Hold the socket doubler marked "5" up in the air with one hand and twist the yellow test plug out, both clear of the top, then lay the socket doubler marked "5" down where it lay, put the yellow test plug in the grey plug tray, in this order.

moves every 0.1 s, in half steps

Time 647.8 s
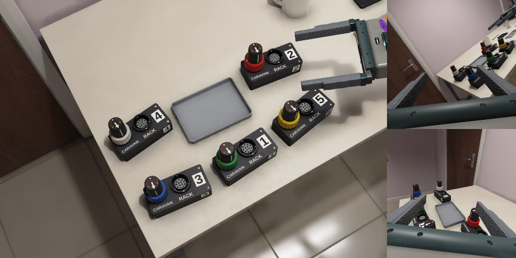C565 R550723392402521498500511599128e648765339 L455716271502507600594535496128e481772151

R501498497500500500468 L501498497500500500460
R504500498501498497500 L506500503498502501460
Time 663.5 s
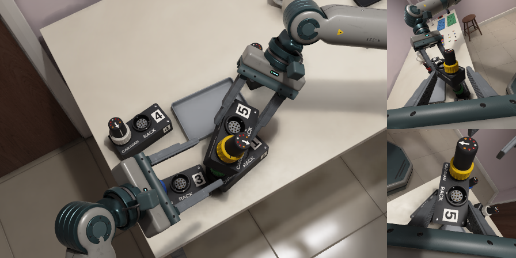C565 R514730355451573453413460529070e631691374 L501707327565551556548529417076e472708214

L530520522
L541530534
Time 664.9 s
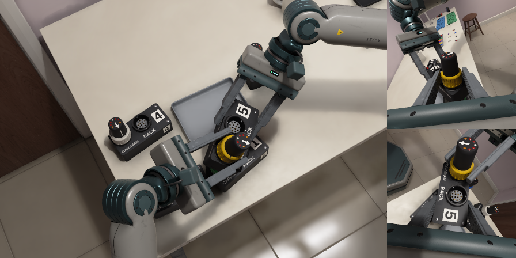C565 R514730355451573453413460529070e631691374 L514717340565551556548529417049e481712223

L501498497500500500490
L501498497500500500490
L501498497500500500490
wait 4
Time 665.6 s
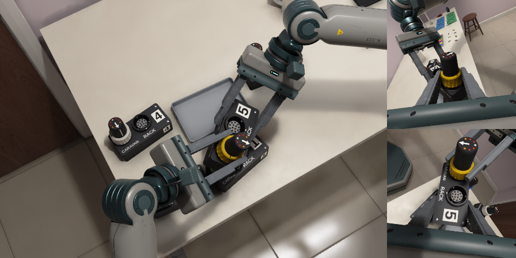C565 R514730355451573453413460529070e630691374 L514718340565551556548528417049e481712223

R504496495496506502500 L501496497504494500500
R508498493495512503500 L501496497506486499500
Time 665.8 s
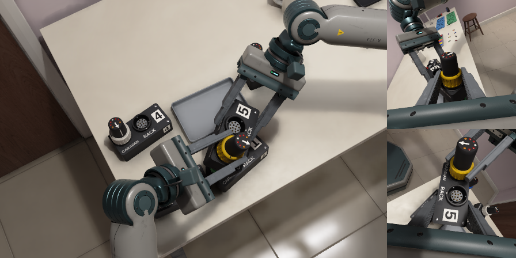C565 R514730354450573453413460530070e631691374 L515718340565551556549529417049e481713223

R512500489488524504500 L500494500511474499500
R517502486484532504500 L498494501514464497500
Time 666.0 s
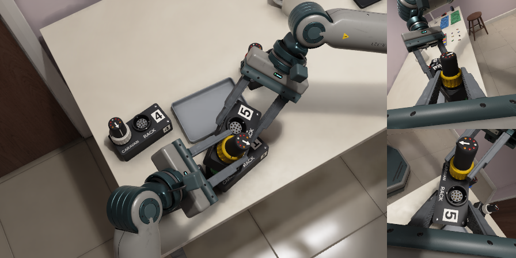C565 R515731354447571454416460536070e633693372 L514717340561550562554531422049e482715220

R521504484482538505500 L498492501518458495500
R520504482481540503500 L498492501520456496500
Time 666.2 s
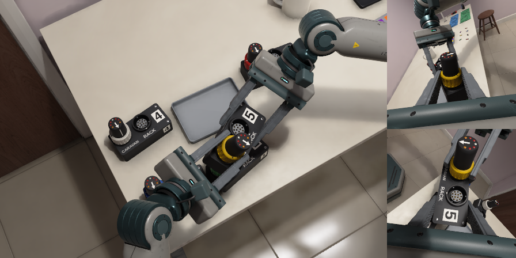C565 R516732353441569457421462547070e637697368 L514717340554545571563534430049e483720216

R519504481482540505500 L496492502519456497500
R519504481482538505500 L498494501519458497500
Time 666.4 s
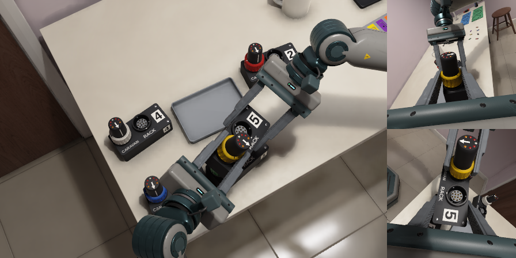C565 R518732351436566461427463558070e642702364 L514716340545541579572537441049e486726212

R517504482484538504500 L498494501519458497500
R516504480484536504500 L497494499518458495500
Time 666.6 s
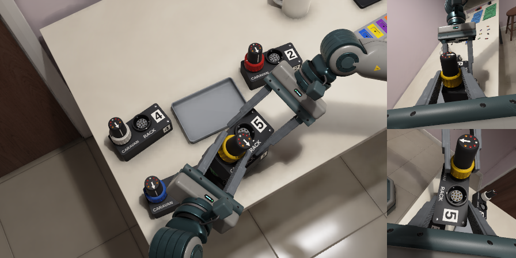C565 R519733350431563465434465567070e646706359 L514716341536536586579538451049e490732209

R515502478484536504500 L496494500518458495500
R513502477482536505500 L496492500519460497500
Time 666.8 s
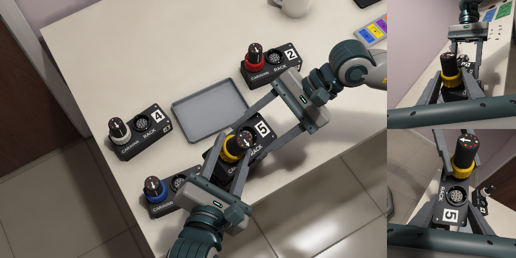C565 R520733349428562469440468573070e650710354 L514716341528532590583539460049e496737207

R513502477482536505500 L496492500519460497500e595562491
R512502475484536504500 L495494498517460498500e603558497
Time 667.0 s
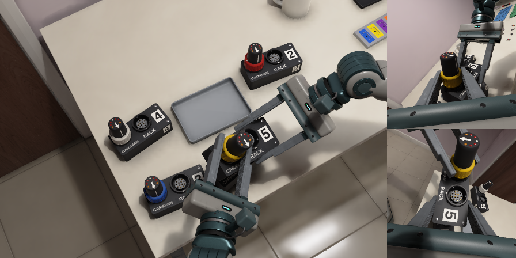C565 R521734347423559475451472583070e653714349 L514715341515526595588540475049e503743206

R509500479486530503500 L496494497514466497500e588546498
R507498483488522504500 L496494497511472499500e563530498
